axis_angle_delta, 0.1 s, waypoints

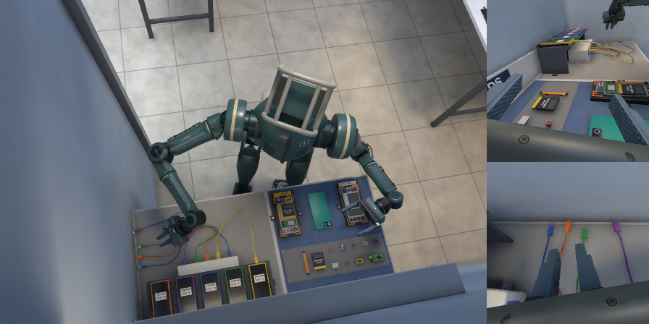R 528 -438 978, 40 -64 -65, -84 -54 1, 20. L 349 320 1000, 55 -83 -7, -80 -50 -35, 110. Base. Camera 690 -162 2515, -33 0 -94, -13 99 5

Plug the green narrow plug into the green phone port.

right position: 0.2 -3.7 -5.7; rotation: 0.01 0.00 -1.00 12.0; gripper: 2.1
left position: 0.0 0.0 0.0
base: 0.0 0.0 0.0
